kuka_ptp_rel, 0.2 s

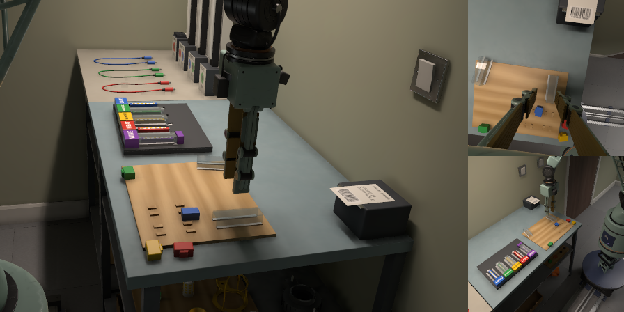R joints 42 26 128 2 27 28, 461 -378 971, 1 1 -100, -95 -32 -1, 51. Torso joints 113. Base. Camera -480 -344 1438, 91 -2 -41, 1 -100 9

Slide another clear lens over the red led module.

PTP_REL {A1 1.34, A2 1.76, A3 1.36, A4 -0.06, A5 -3.13, A6 -1.27}
